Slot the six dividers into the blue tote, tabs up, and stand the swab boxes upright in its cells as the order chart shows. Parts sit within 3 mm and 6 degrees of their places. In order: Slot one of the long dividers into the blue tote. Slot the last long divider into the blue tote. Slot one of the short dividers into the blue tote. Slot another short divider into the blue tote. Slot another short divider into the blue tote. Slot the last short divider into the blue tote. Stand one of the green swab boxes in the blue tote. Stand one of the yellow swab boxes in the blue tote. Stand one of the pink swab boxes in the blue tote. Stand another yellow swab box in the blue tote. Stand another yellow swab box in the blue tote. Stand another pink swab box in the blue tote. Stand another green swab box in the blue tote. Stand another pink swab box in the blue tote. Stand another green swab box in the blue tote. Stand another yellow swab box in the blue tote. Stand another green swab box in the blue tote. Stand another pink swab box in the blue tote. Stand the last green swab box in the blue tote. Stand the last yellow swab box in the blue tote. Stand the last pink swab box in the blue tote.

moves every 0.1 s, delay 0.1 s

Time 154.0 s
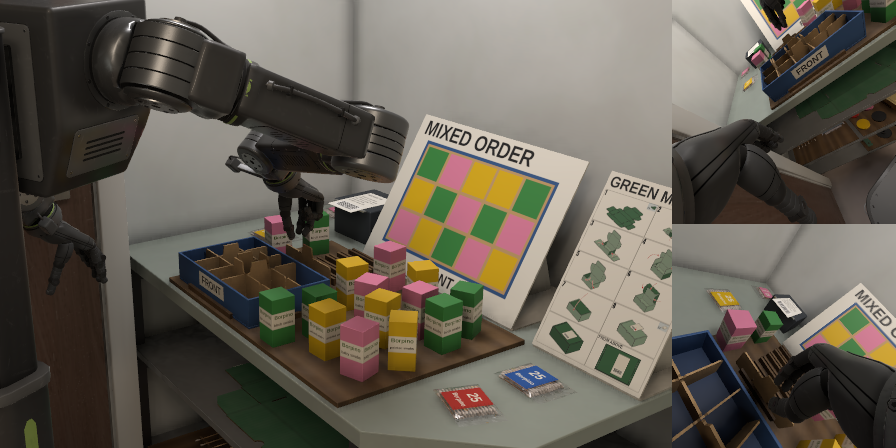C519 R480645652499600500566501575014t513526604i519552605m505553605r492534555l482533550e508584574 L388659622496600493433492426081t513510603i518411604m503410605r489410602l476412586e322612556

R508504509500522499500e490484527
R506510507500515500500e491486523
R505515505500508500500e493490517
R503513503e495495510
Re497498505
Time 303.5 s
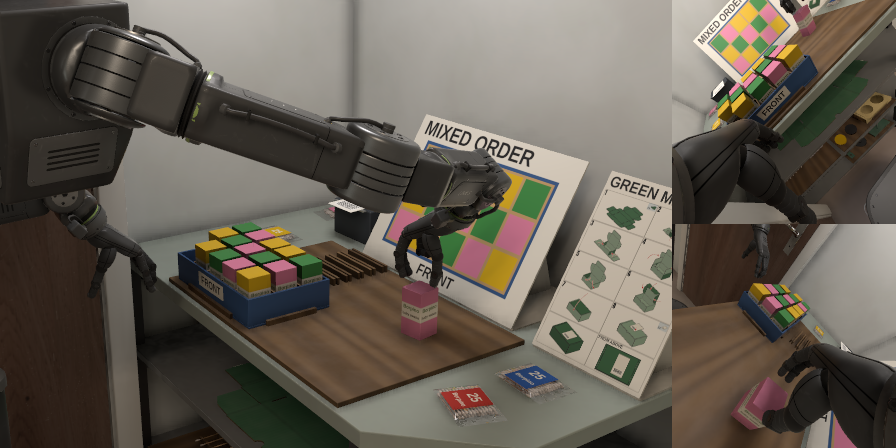C519 R530644599500600500430499572044t512511604i520567605m505568606r492534555l482533550e508580526 L409659616494600495413492452081t513510603i518411604m503410605r489410602l476412586e324611575

hold
R499502500t500497500i500503500m500503500
R500507501
R500511501i500503500
R500513501499501500500
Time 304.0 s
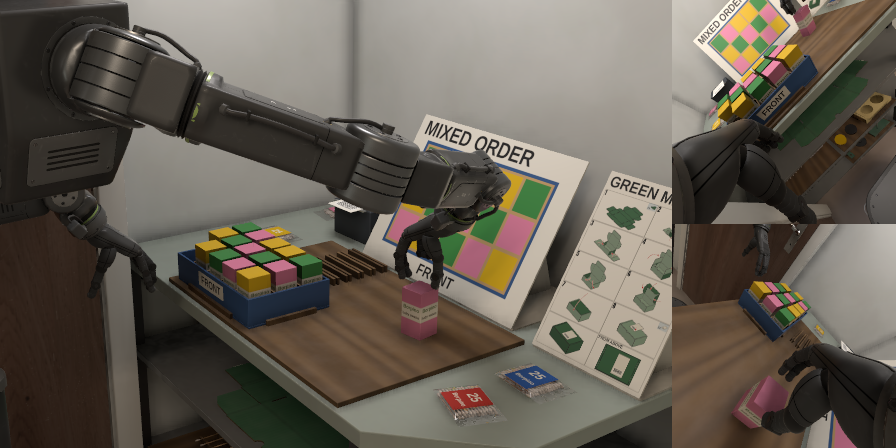C519 R530647600500600500431500572050t512508604i520570605m505570605r492534555l482533550e508581528 L409659616494600495413492452081t513510603i518411604m503410605r489410602l476412586e324611575

R500510500
R500506500
hold
hold
hold
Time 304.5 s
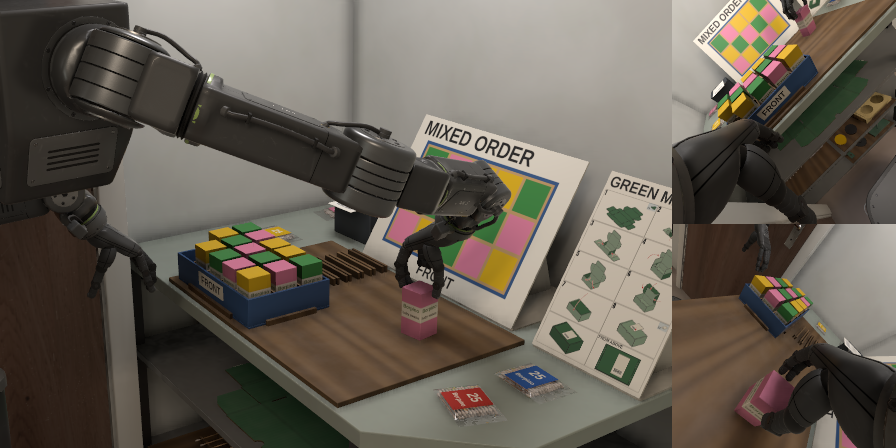C519 R531649600500600499431500573050t512508604i520571605m505570605r492534555l482533550e507582529 L409659616494600495413492452081t513510603i518411604m503410605r489410602l476412586e324611575

R499500499501500499500t500503500i500497500m500497500
Rt500505500i500495500m500495500
Rt500505500i500495500m500495500
R499500499t500505500i500495500m500495500
Rt500504500i500495500m500495500
Rt501500500i500495500m500494500
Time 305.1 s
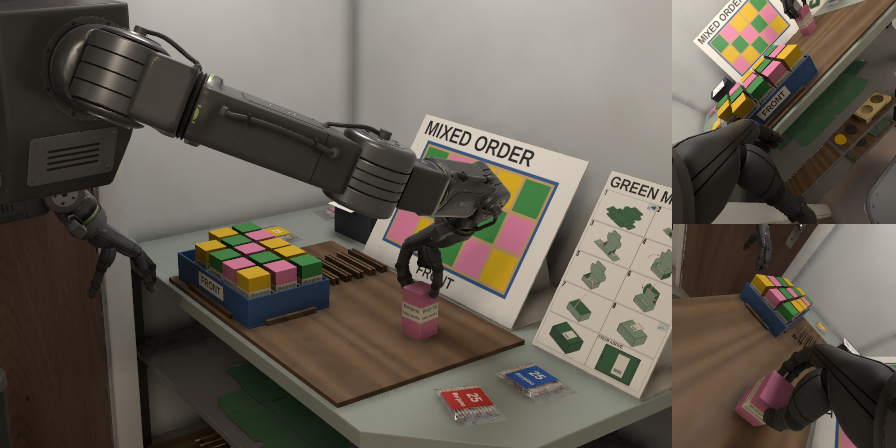C519 R531649600501600500431500573039t512513605i520564605m505564606r492534555l482533550e507582528 L409659616494600495413492452081t513510603i518411604m503410605r489410602l476412586e324611575

Rt501502500i500499500m500499499
Rt501507499i499499500m500498499r500500498l501500498
R499498499t500508499m500499499
R498493500t500508499i500498499m500497499r500500497
R498481500i500496499l500500498
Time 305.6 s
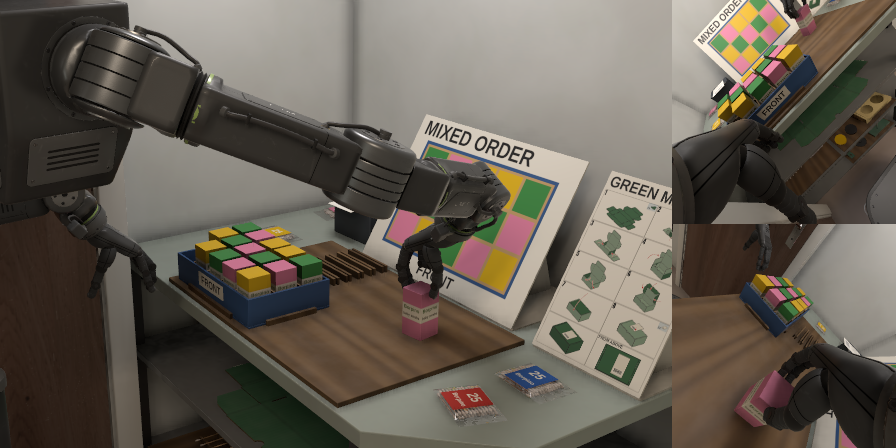C519 R531649600500600500431500573038t513514604i520564605m505564605r492534553l483533548e507582528 L409659616494600495413492452081t513510603i518411604m503410605r489410602l476412586e324612575

R499466500t500506499r499500498
R500449499i500497500r499500498l500500498e510475485
R497439501
R484442508500501500500
R468455517499502500500r500501499l500501499
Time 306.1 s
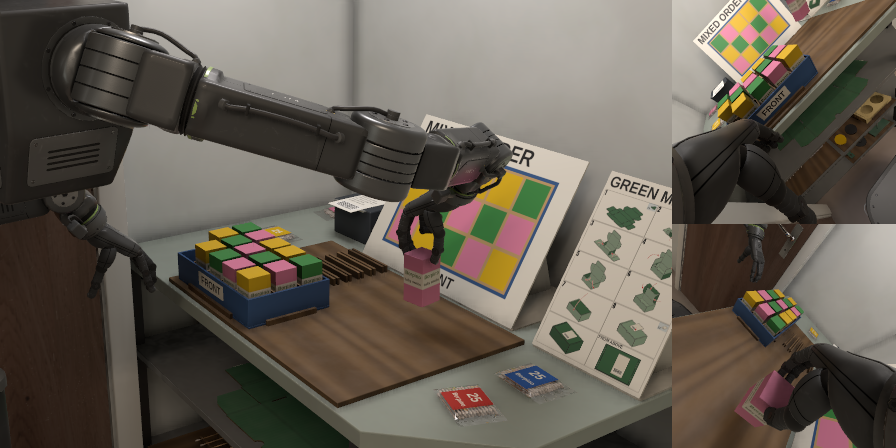C519 R528628601501600500432500573037t513514604i520564605m505564605r491534551l482533546e511573522 L409659616494600495413492452081t513510603i518411604m503410605r489410602l476412586e324612575

R452473526499503500500
R442487532499503500500e501494508
R436496534499503500500
R435499535500503500500
R434500535500503500500
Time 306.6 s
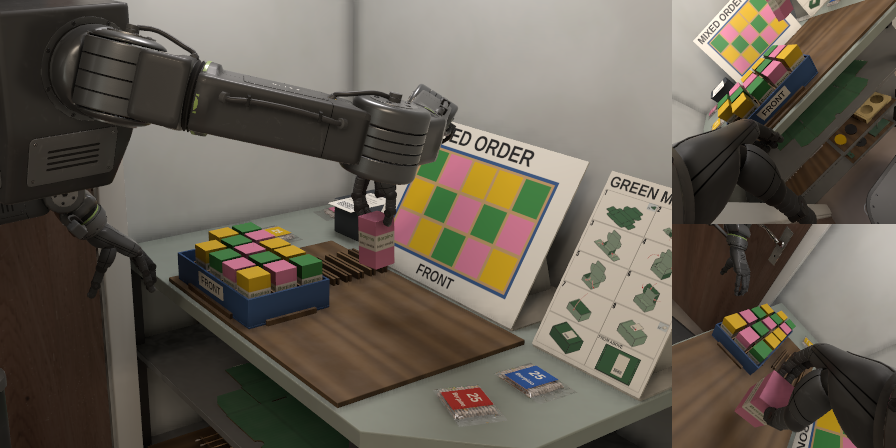C519 R505624614502600498435502576037t513514604i520564605m505564605r491535550l482534545e511571525 L409659616494600495413492452081t513510603i518411604m503410605r489410602l476412586e324612575

R434500535500503500500
R434500535500503500500
R435499535500503500500e492499538
R435499535
R435499535500502499500
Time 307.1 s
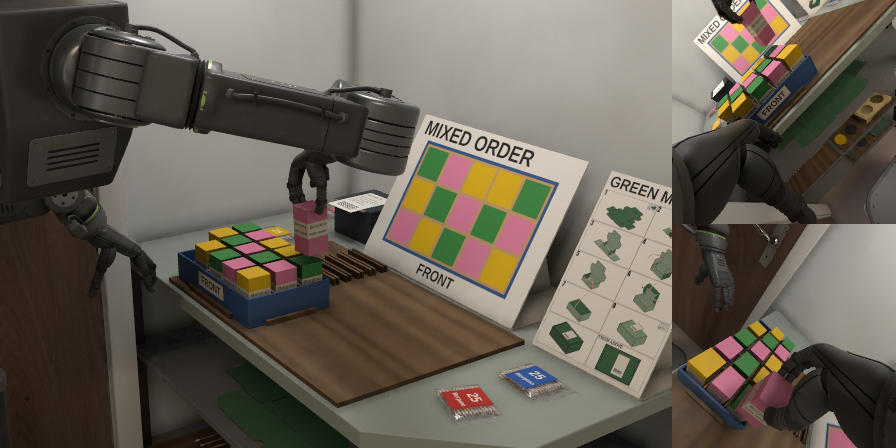C519 R478624629502600497438503578037t513514604i520564605m505564605r491535550l482534545e508571540 L409659616494600495413492452081t513510603i518411604m503410605r489410602l476412586e324612575

R435500534500503499500
R435499534500503499500
R435499534500503500500e474499550
R435499534500503500500
R436499534500503500500
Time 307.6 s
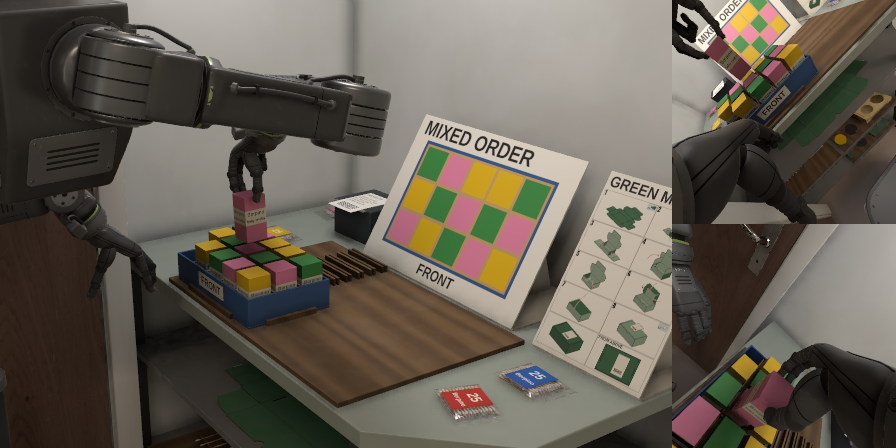C519 R454624643503600496441505581037t513514604i520564605m505564605r491535550l482534545e499571560 L408659616494600495413492452081t513510603i518411604m503410605r489410602l476412586e324612575

R438500533500503499500
R450505526
R464510518
R481510509
hold
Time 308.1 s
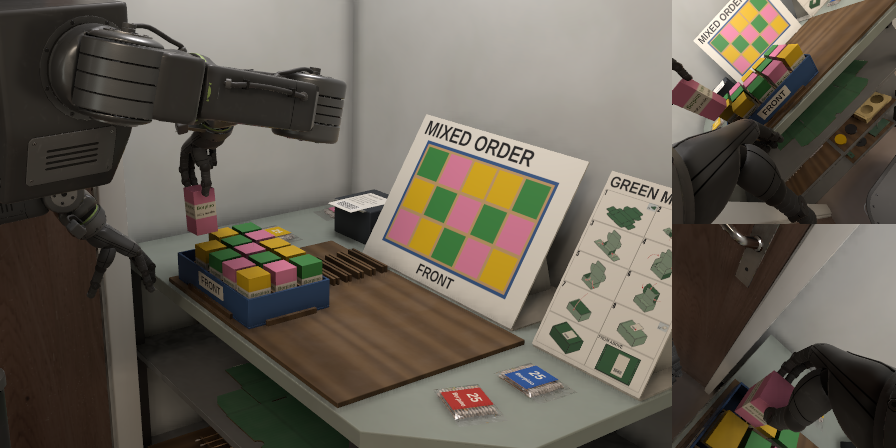C519 R435626653504600496443506582037t513514604i520564605m505564605r491535550l482534545e487573574 L408659617494600495413492452081t513510603i518411604m503410605r489410602l476412586e324612575

hold
hold
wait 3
R501499498
hold
hold
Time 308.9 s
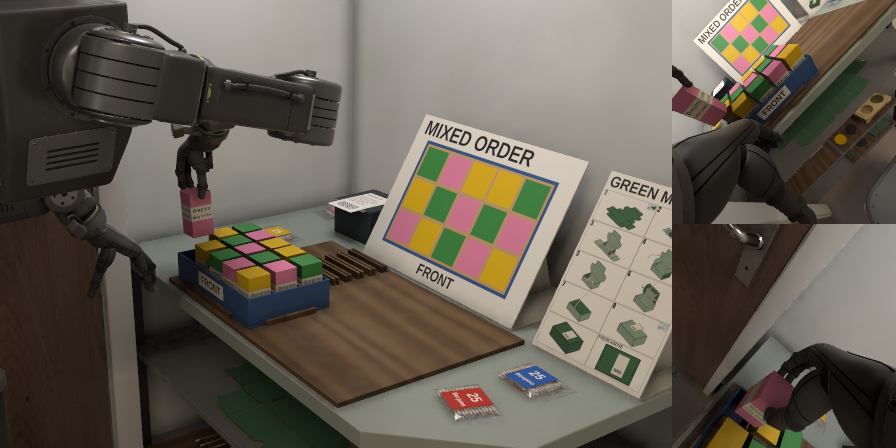C519 R434627654504600496443505582037t513514604i520564605m505564605r491535550l482534545e486574574 L408659616494600495413492452081t513510603i518411604m503410605r489410602l476412586e324612575

R500500498
hold
hold
R500508499499500502500
R499516499498499503500
R499524499
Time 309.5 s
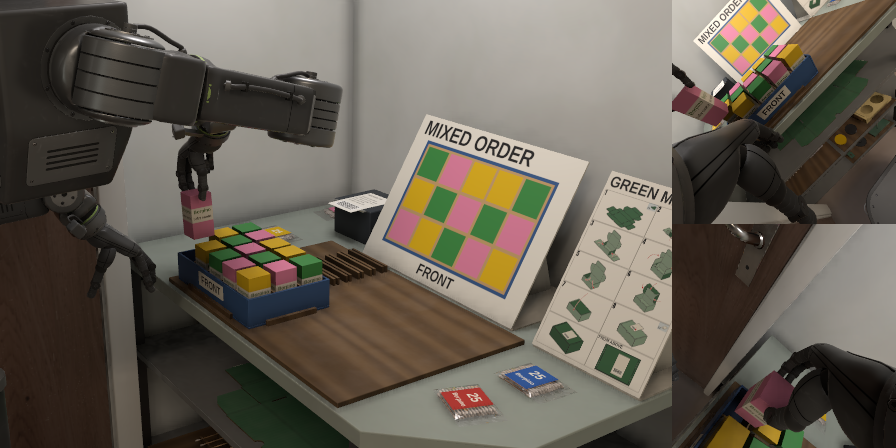C519 R435629653502600495443505582037t513514604i520564605m505564605r491535550l482534545e486575574 L408659616494600495413492452081t513510603i518411604m503410605r489410602l476412586e324612575

R499528499
R500531499e491524496
R500532499
R500531499t499506500m500497500r500500499
R500527499
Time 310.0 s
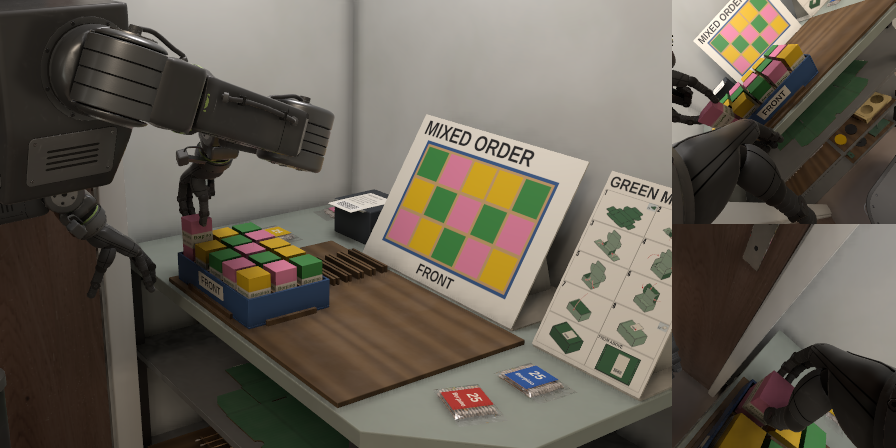C519 R434642654501600494442505581037t512514604i520564605m505564605r491535550l482534545e482584573 L408659616494600495413492452081t513510603i518411604m503410605r489410602l476412586e324612575

R500522498
R500516498e494513497
R500509499
R500504499
hold
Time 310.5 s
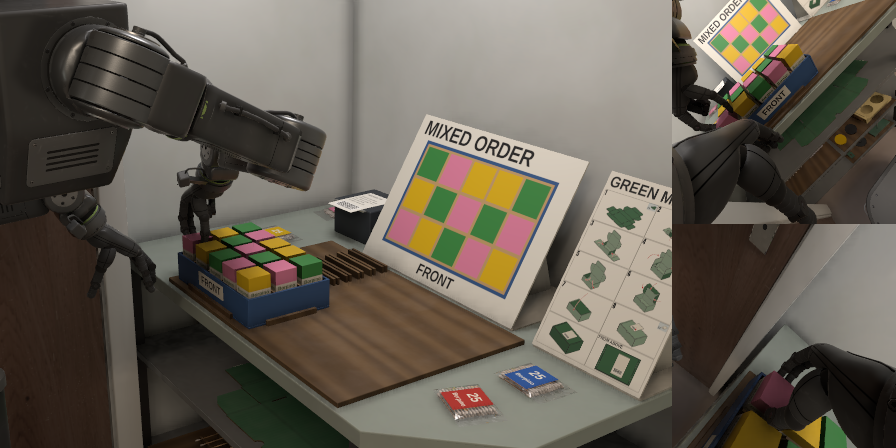C519 R434648653501600494442505581037t511514605i520563605m505564606r492535549l482534545e480588572 L408659616494600495413492452081t513510603i518411604m503410605r489410602l476412586e324612575

hold
hold
R500500500t500503500i500499500m500499500
Rt499500500i500501500m500500501
Rt500499500m500501500
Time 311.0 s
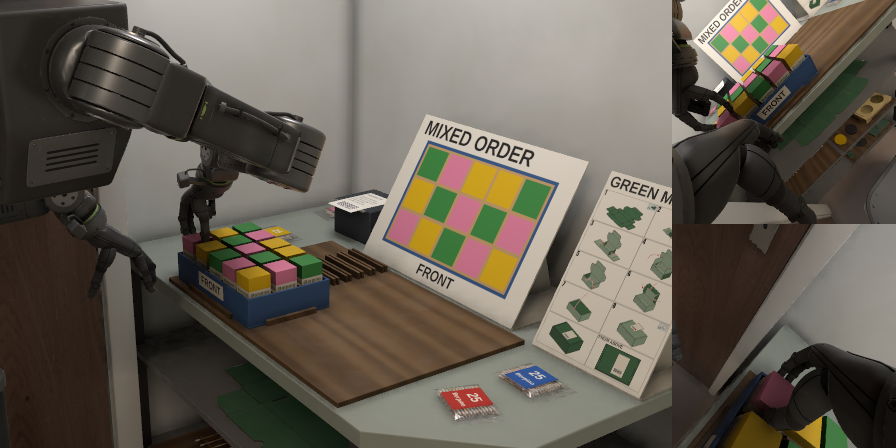C519 R435649654501600494442505581039t511513605i520564605m506564606r492535549l482534545e480589572 L408659616494600495413492452081t513510603i518411604m503410605r489410602l476412586e324612575

Rt500499500i500502500m500502500
Rt500498500i500502500m500503499
R499498499t500498500i500503500
R499491499i500502500
R500483499
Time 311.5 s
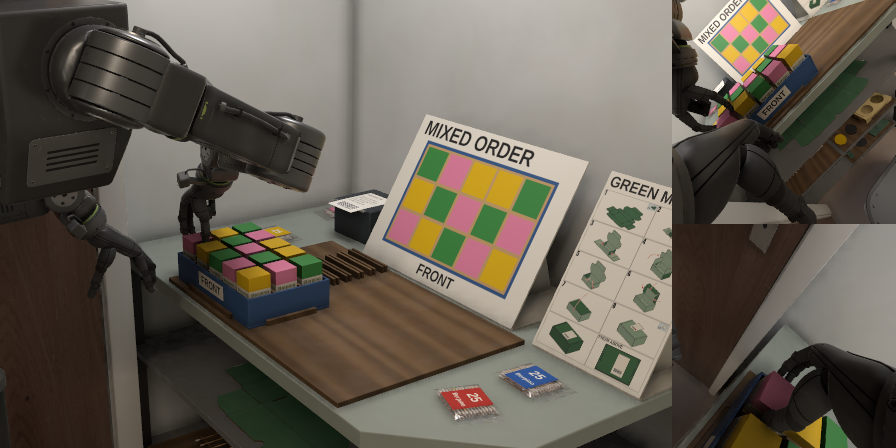C519 R434648654501600494442505581044t511510605i520567605m506567605r492535549l482534545e480588572 L408659616494600495413492452081t513510603i518411604m503410605r489410602l476412586e324612575

R500476499
R500475499m500501500r500500501l500500501
R500481499t501501500
R500489499r500500502
Rl500500501
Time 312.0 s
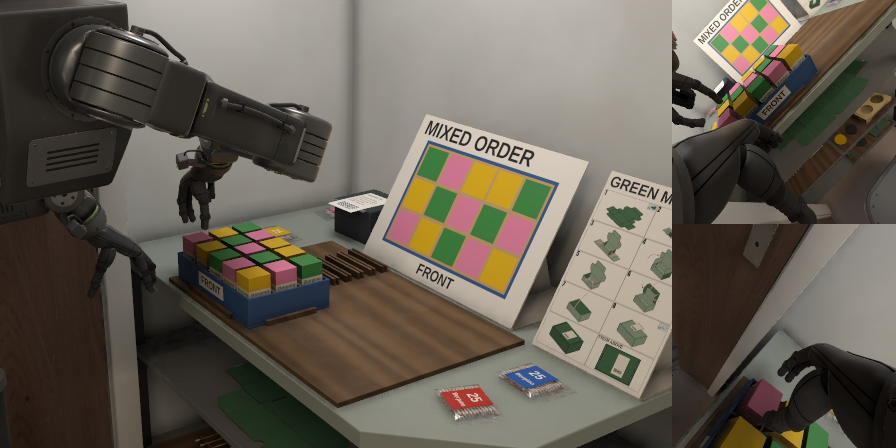C519 R434640654501600494442505581044t512511605i520567605m506568605r492535551l482534546e482585573 L408659616494600495413492452081t513510603i518411604m503410605r489410602l476412586e324612575

Rr500500502l500500501
Rl500500501
Rr500500502l500500501
R504496495501501500500t501494500i500506500m500505500l500500501
R511489490501502500500t501489500i500512500m500511500r500500502l501500501
R520480482502504500500t500484500i500516500m500516500l501500501
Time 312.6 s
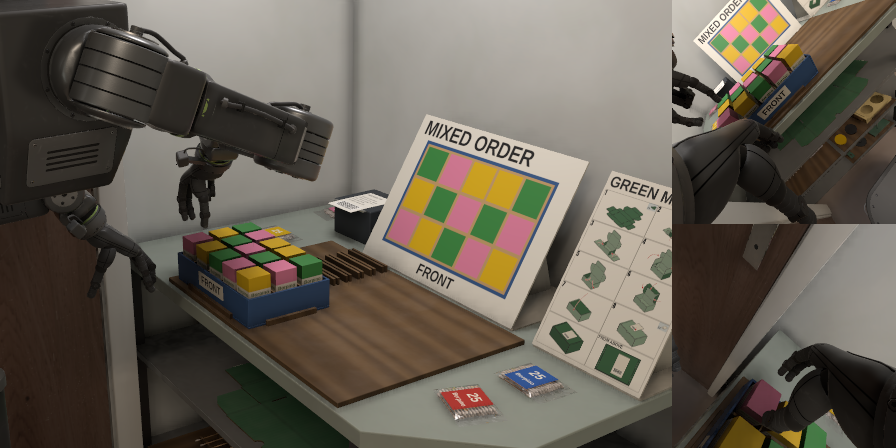C519 R435639653501600495443505582054t513506605i520573605m506573605r492535554l481534548e484585571 L408659617494600495413492452081t513510603i518411604m503410605r489410602l476412586e324612575

R529471475502506500500t500485499i499513500m500515500
R535466470502507500500r500499501l500500501
R537463468502508500500i500504499
R538462467502508500500e535480462
R537463467502508501500e532478461
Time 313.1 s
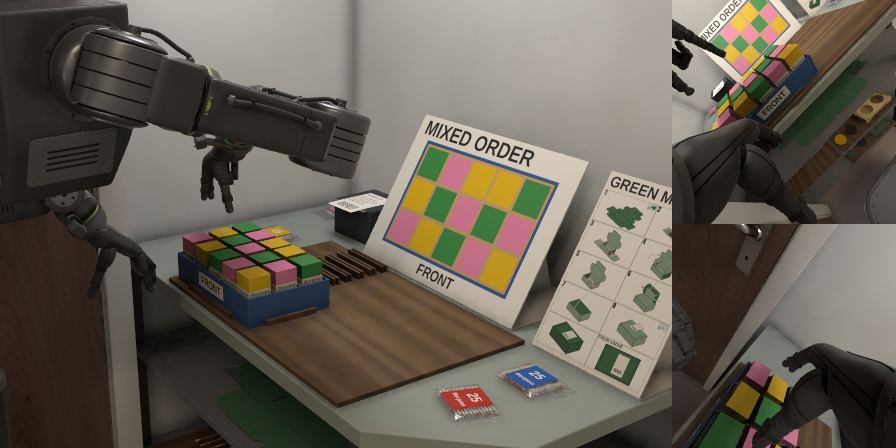C519 R451624640501600499452501588081t513491604i520585606m506588605r492534555l482534549e498579558 L408659616494600495413492452081t513510603i518411604m503410605r489410602l476412586e324612575

R533466471502507501500e526481464
R526473477501506501500i500503499
R518482484l500499501
R509490491
hold
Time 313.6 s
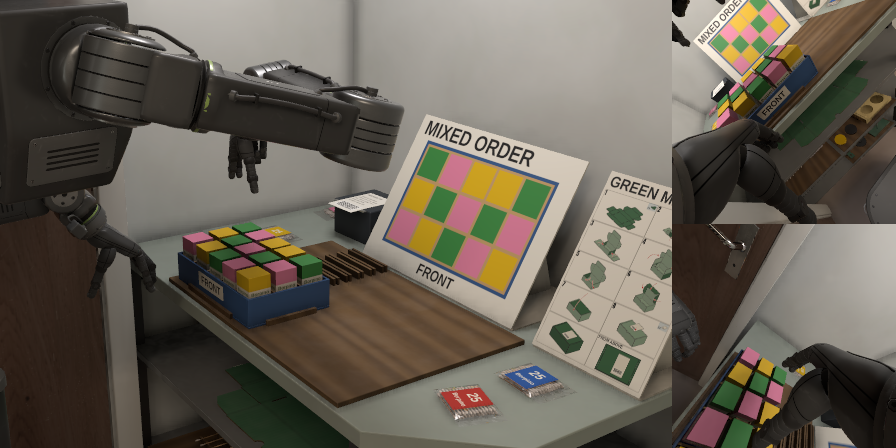C519 R459615633500600500458500591081t513491604i520586605m506588605r492534555l482533550e506573547 L408659616494600495413492452081t513510603i518411604m503410605r489410602l476412586e324612575

Rl501500500
hold
hold
hold
hold
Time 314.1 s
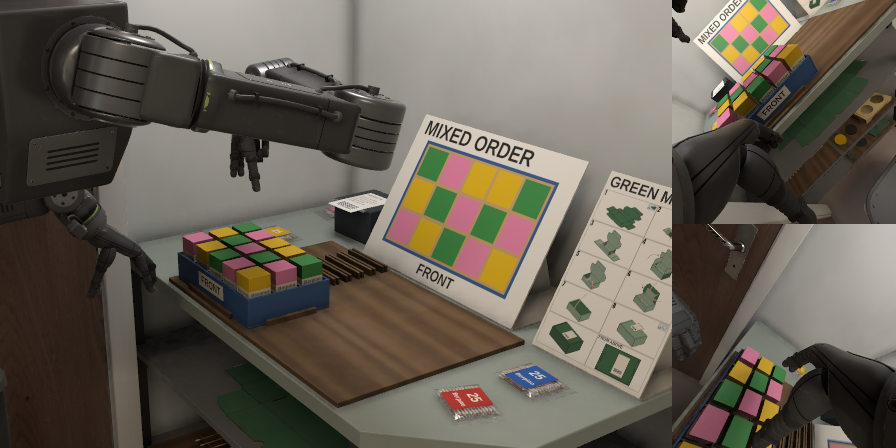C519 R460615633500600500458500591081t513491604i520586605m506588605r492534555l482533550e506573546 L408659616494600495413492452081t513510603i518411604m503410605r489410602l476412586e324612575

hold
hold
hold
hold
hold
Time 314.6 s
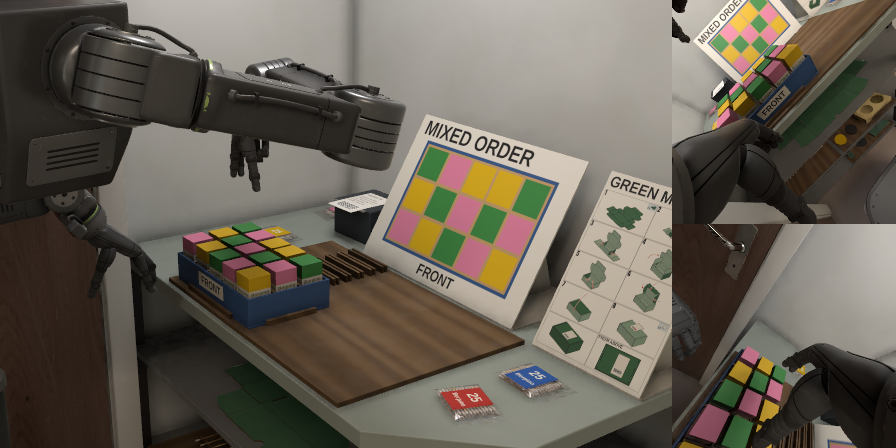C519 R460615633500600500458500591081t513491604i520586605m506588605r492534555l482533550e506573546 L408659616494600495413492452081t513510603i518411604m503410605r489410602l476412586e324612575

done
